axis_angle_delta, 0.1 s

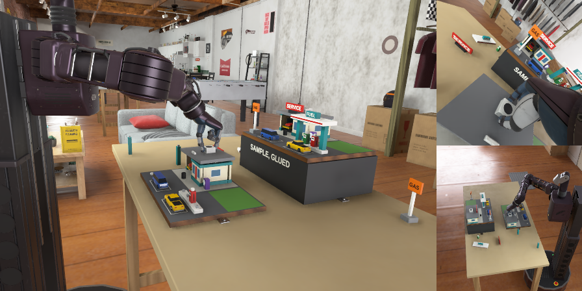R 456 -85 949, 0 0 -100, 96 27 0, 15, tips 12 20 104, 12 57 105, 5 38 52, -8 37 47, -18 35 43. Base. Camera 338 -983 1187, 16 96 -25, 99 -15 3

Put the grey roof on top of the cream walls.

position: 0.0 0.0 0.3; rotation: -0.54 0.84 0.11 0.1; gripper: 0.0; thumb: 0.1 1.8 -0.5; index: 0.3 -1.8 -0.5; middle: 0.0 0.0 0.1; ring: 0.0 0.0 0.0; little: 0.0 0.0 0.0
base: 0.0 0.0 0.0
